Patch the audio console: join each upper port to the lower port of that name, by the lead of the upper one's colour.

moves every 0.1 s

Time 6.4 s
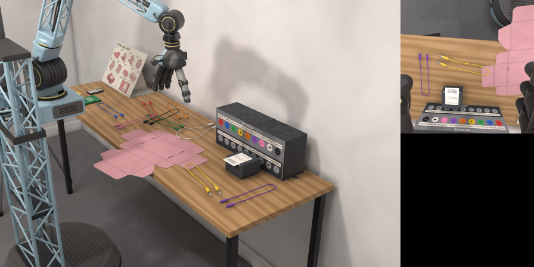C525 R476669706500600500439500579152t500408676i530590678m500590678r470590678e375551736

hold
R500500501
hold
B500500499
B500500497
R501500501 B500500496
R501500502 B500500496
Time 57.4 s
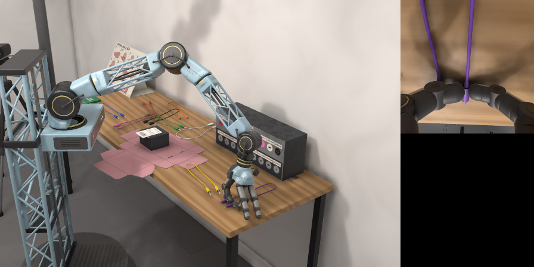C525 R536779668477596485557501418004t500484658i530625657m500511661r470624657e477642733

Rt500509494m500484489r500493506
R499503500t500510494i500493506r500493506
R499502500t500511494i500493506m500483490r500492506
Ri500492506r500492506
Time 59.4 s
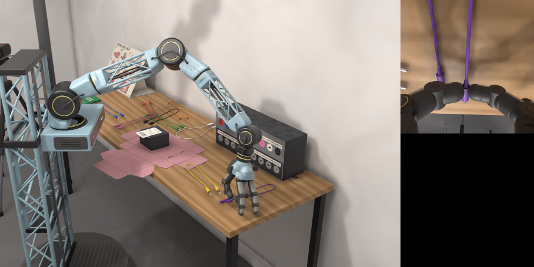C525 R536772668477596485557500418004t500484659i530609669m500511660r470594676e475638734

R500482500t500506496i500492505m500492496
R500488500i500492505
Ri500492504
Ri500492504
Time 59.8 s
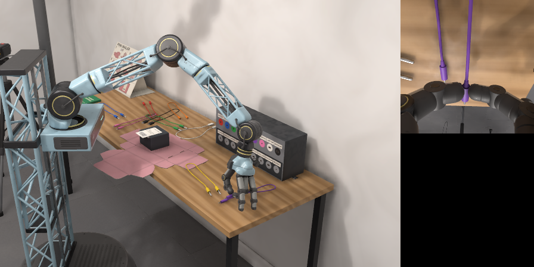C525 R536768668477596485557501418004t500484658i530599674m500511661r470594677e474635735

hold
hold
hold
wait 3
R501499501500498500500
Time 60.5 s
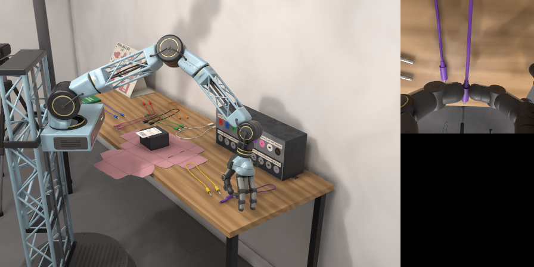C525 R536768668477596485557501418004t500484658i530595676m500511661r470594677e474635735

R502498502500495500500
R503496504500491500500
R503494505500488500500
R505492506499485500500
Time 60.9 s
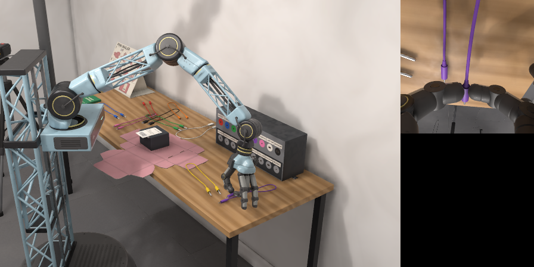C525 R537767670478596483564501423004t500484658i530595676m500511661r470594677e473633736

R506491507499483500500t500507496m500490494r500501499
R506491509499481500500t500508495m500488493
R506490509500481500500t500509495m500487492
R506489508500481500500t500510494m500485491
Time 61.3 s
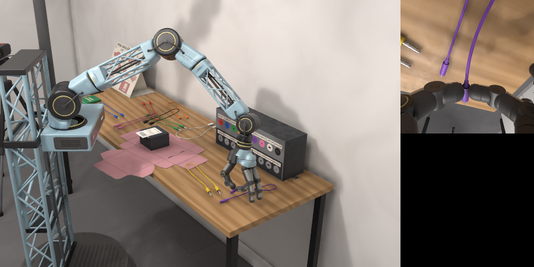C525 R539763673484596477583500444004t500484658i530595676m500511661r470594676e470628738

R506490507499482501500t500511494m500483490
R506491508499482500500t500511493m500483489e494490508
R506492508499481500500
R507492508499481500500
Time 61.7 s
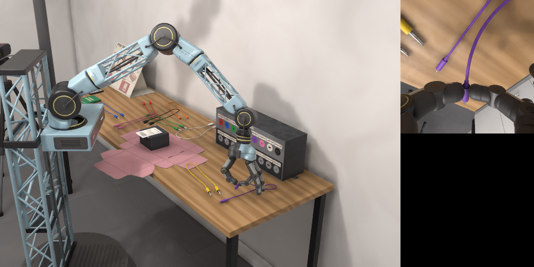C525 R542759676490596472595500468004t500484658i530595676m500511661r470594676e467624741

R507493509499481500500
R508496510500482500500
R508498510500482500500
R508499509500481499500
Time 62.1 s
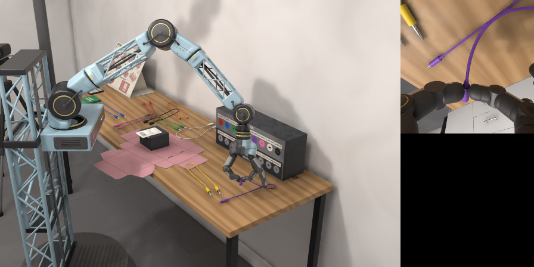C525 R546757680498595470600500494004t500484658i530595676m500511661r470595676e465619741

R508500511500481499500
R508499511499481500500
R508499511499482500500
R508500511500482499500
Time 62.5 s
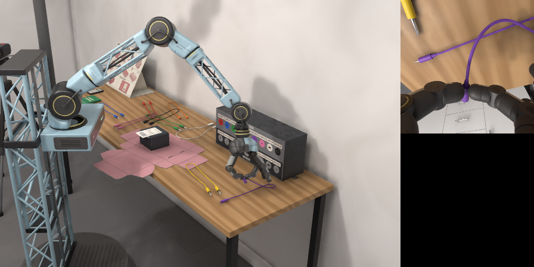C525 R549757684506595470598500522004t500484658i530595676m500511661r470595676e463616740

R508500510500481499500
R509500510500481499500
R509499511500481500500
R508499511500482500500
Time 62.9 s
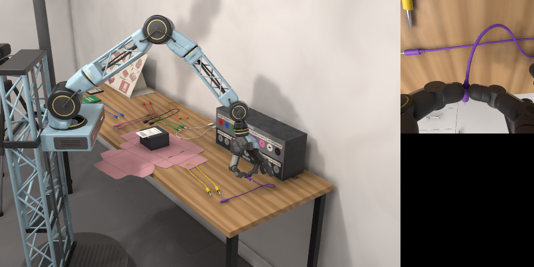C525 R553757689515595473588500547004t500484658i530595676m500511661r470595676e461613736

R507500509500483499500
R505500506500489499500
hold
Rt500510494i500499500m500485491
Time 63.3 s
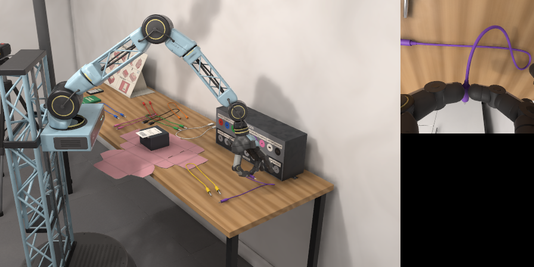C525 R555757692520595475579499561004t500484658i530595676m500511661r470595676e460612733

R500500500500500500500t500507496i500498501m500490494r500499501
Rt500505496m500491495
R502500503500495500500
R505500507500488500500
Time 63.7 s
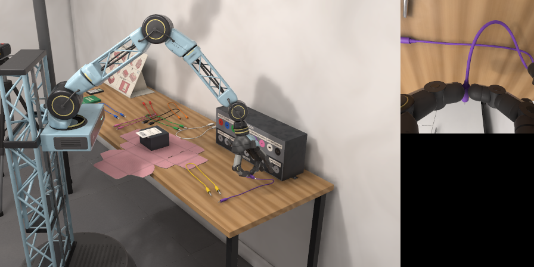C525 R555757692520595475579499561004t500484658i530594677m500511661r470594677e460612733

R507500509500483500500i500501500
R508500510500481499500t500506496m500490494r500501499
R508500510500481499500t500508496m500488493
R508500510500481499500t500509495m500486492
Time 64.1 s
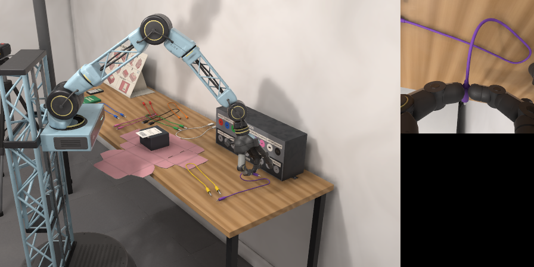C525 R558757696526595481562499579004t500484658i530595677m500511661r470594677e459610726

R508500511500481499500m500485491
R508500510500481500500t500510494m500483489
R508499510500482500500t500511494m500482489
R509500510501482499500
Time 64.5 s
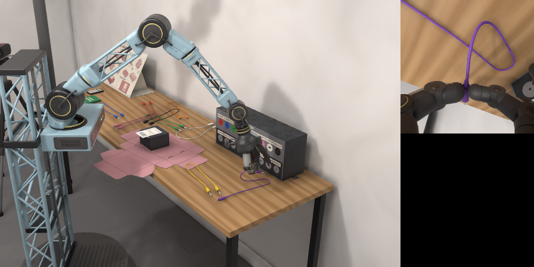C525 R562757701530595488536500593004t500484658i530595677m500511661r470595676e459610718

R508500511501481499500
R508500510501481499500
R508501510501481499500
R508502510501481500500
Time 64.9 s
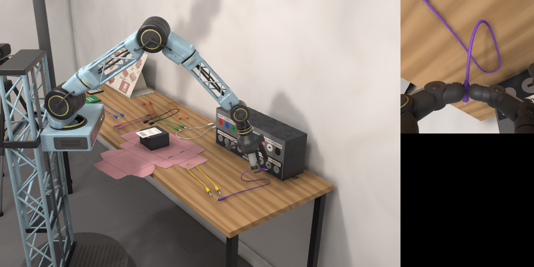C525 R566757706533594498509499600004t500484658i530595677m500511661r470595676e459612707

R508503509500481500500
R507505508500481499500
R506508508501481499500
R505509506501482499500
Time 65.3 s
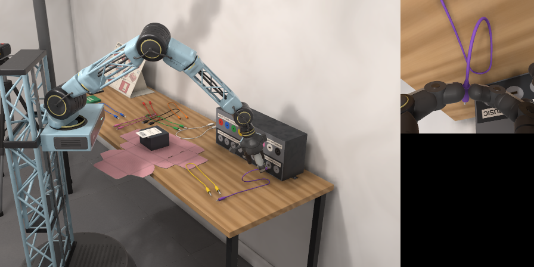C525 R569759709533594507482499598004t500484658i530595677m500511661r470595676e459617696

R505511506501482500500
R506510507501481500500
R505511506501481499500
R505511506501481499500e504522478
